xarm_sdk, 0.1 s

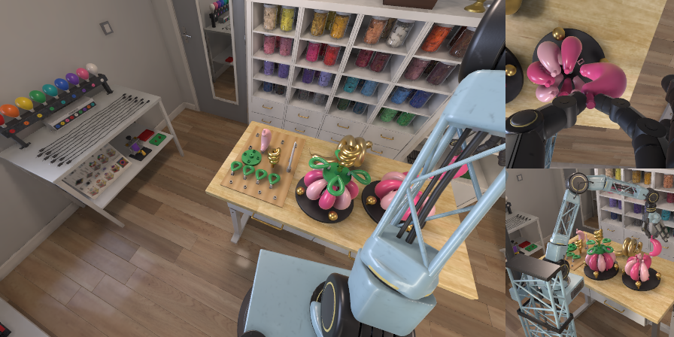R 619 -392 353, 0 -7 -100, -3 -100 7, 5, tips 0 -15 175, 30 95 177, 0 14 177, -30 106 172. Base. Camera 13 220 848, 59 14 -79, 22 -97 0
arm.set_servo_cartesian([619.2, -392.1, 353.0, 175.8, -0.1, -1.8])
arm.set_gripper_position(30)
arm.move_thumb(0.0, -15.0, 175.3)
arm.move_index(30.3, 94.8, 176.6)
arm.move_middle(0.0, 13.6, 177.2)
arm.move_ring(-30.3, 105.8, 171.7)
base.move(0.0, 0.0, 0.0)

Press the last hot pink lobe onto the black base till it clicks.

arm.set_servo_cartesian([587.0, -403.8, 297.8, 175.3, -0.3, -7.3])
arm.set_gripper_position(0)
arm.move_thumb(0.0, 3.0, 167.2)
arm.move_index(30.3, 94.7, 176.7)
arm.move_middle(0.0, -12.6, 164.1)
arm.move_ring(-30.3, 108.0, 170.2)
